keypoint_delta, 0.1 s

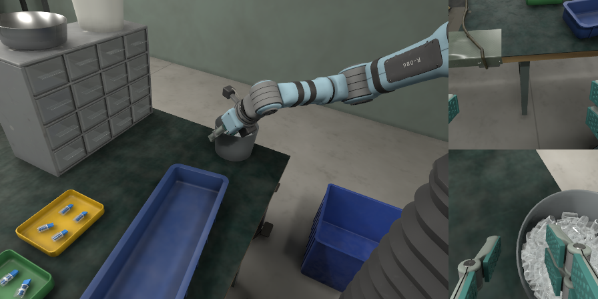R 38 457 678, -35 79 51, 76 -7 64, 46. L 128 347 -157, -68 61 40, 50 0 86, 120. Camera 1291, 6 60 80, 99 -10 0

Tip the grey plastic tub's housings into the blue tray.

R500500500 L500500500
